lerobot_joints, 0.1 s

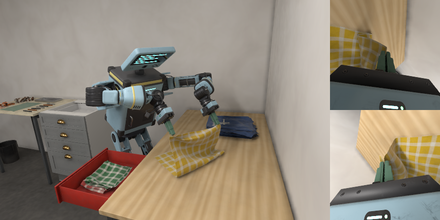R joints 127 37 -104 111 59 -76 -4, 583 -165 1033, 63 -7 -78, -77 8 -63, 2. L joints 120 36 -101 100 59 -64 -23, 633 154 1010, 62 -7 -78, 77 -9 63, 2. Torso joints 440. Base. Camera 1297 -821 1448, -73 63 -29, 66 75 -5
{"right_j1.pos": 127.2, "right_j2.pos": 37.1, "right_j3.pos": -104.2, "right_j4.pos": 111.0, "right_j5.pos": 59.2, "right_j6.pos": -75.7, "right_j7.pos": -3.8, "right_grip.pos": 2, "left_j1.pos": 120.4, "left_j2.pos": 36.4, "left_j3.pos": -100.7, "left_j4.pos": 100.0, "left_j5.pos": 59.4, "left_j6.pos": -63.8, "left_j7.pos": -23.0, "left_grip.pos": 2, "t1.pos": 439.9, "forward.pos": 0.0, "left.pos": 0.0, "turn_left.pos": 0.0}

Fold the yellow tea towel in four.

{"right_j1.pos": 126.8, "right_j2.pos": 37.5, "right_j3.pos": -103.9, "right_j4.pos": 113.2, "right_j5.pos": 59.8, "right_j6.pos": -76.8, "right_j7.pos": -2.5, "right_grip.pos": 0, "left_j1.pos": 120.2, "left_j2.pos": 37.5, "left_j3.pos": -100.7, "left_j4.pos": 102.6, "left_j5.pos": 59.4, "left_j6.pos": -65.0, "left_j7.pos": -22.0, "left_grip.pos": 0, "t1.pos": 440.0, "forward.pos": 0.1, "left.pos": -0.1, "turn_left.pos": 0.0}
